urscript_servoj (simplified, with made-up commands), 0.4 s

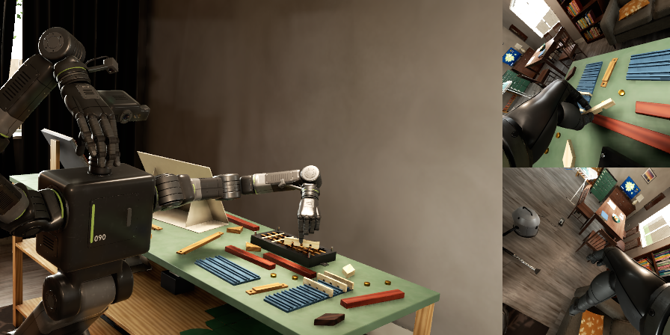R joints 136 44 -69 79 -91 115 -143, 421 -272 1362, 0 0 -100, 100 0 0, 96, tips 15 -12 123, 21 106 124, 4 106 125, -13 107 122, -28 104 102. L joints 123 104 -103 71 120 -97 -79, 272 622 983, 4 -7 -100, -60 80 -8, 0, tips 15 -37 124, 16 -55 126, 7 -44 71, -10 -40 63, -21 -39 57. Torso joints 264. Base. Camera 1371 -877 1572, -66 73 -19, 73 68 7
right: servoj([2.3709, 0.7615, -1.1989, 1.3871, -1.5817, 2.0106, -2.5044])
right: rq_move(0)
right: set_thumb([0.015, -0.012, 0.123])
right: set_index([0.021, 0.106, 0.124])
right: set_middle([0.004, 0.106, 0.125])
right: set_ring([-0.013, 0.107, 0.122])
right: set_little([-0.028, 0.104, 0.102])
left: servoj([2.1484, 1.8162, -1.7957, 1.2392, 2.0941, -1.6994, -1.3811])
left: rq_move(255)
left: set_thumb([0.015, -0.037, 0.124])
left: set_index([0.016, -0.055, 0.126])
left: set_middle([0.007, -0.044, 0.071])
left: set_ring([-0.010, -0.040, 0.063])
left: set_little([-0.021, -0.039, 0.057])
set_torso([0.264])
set_base([0.000, 0.000, 0.0000])

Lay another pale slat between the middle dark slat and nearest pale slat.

left: servoj([2.1306, 1.9590, -1.6486, 1.2052, 1.9718, -1.6945, -1.2694])
left: set_thumb([0.015, -0.041, 0.123])
left: set_index([0.017, -0.052, 0.125])
left: set_middle([0.007, -0.043, 0.071])
left: set_little([-0.021, -0.039, 0.058])
set_base([0.000, 0.000, 0.0001])
